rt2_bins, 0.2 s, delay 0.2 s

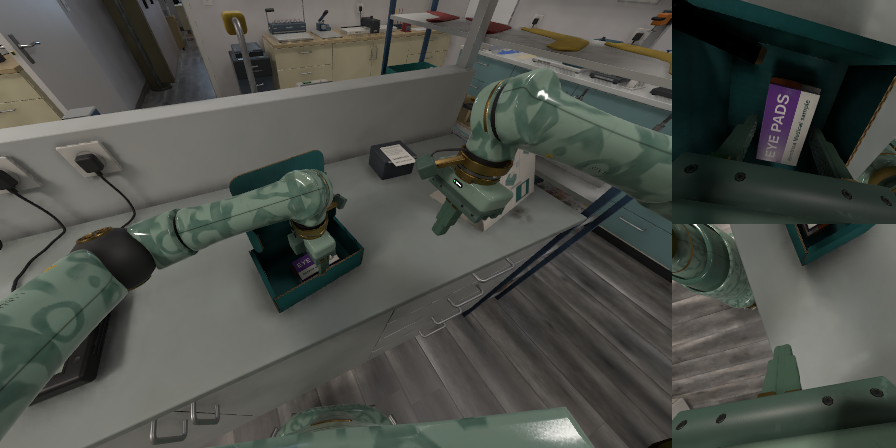R 411 -226 162, -3 9 -100, 96 27 0, 0. L 443 19 30, 1 0 -100, -87 -49 -1, 67. Base. Head -5 49. Camera 155 -7 484, 66 -5 -75, -8 -100 0

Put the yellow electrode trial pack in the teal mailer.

0 128 128 128 128 128 128 255 127 128 150 128 128 128 100 128 128 128 128 128
